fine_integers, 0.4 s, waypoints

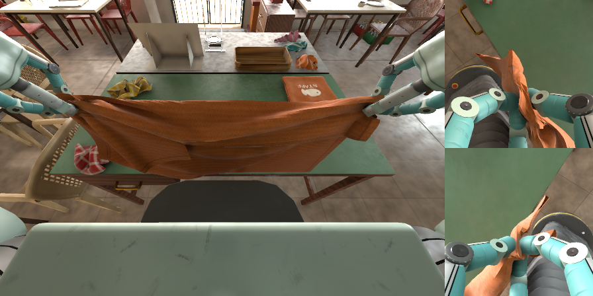R 308 -292 1223, 31 0 -95, -95 0 -31, 3, tips 0 -11 144, 9 4 143, -7 4 143. L 310 297 1224, 31 0 -95, 95 -1 31, 1, tips 0 12 144, 5 -4 141, -6 -5 141. Base. Head 0 58. Camera 93 0 1421, 53 0 -85, 0 -100 0
30766,-29210,122324,-20528,20525,-3235,315,0,-1090,14398,867,353,14348,-743,406,14310,30996,29715,122374,20583,20472,3256,98,0,1183,14369,458,-441,14143,-557,-467,14087,0,0,0,-5,10125

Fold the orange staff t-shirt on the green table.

30717,-29210,118424,-20523,20533,-3245,2637,0,1324,12787,-2175,-1283,11649,2190,-1283,11632,30970,29718,118489,20577,20476,3259,2163,0,-1224,12826,-2072,1236,11820,1804,1025,11991,13,2,0,-33,10099
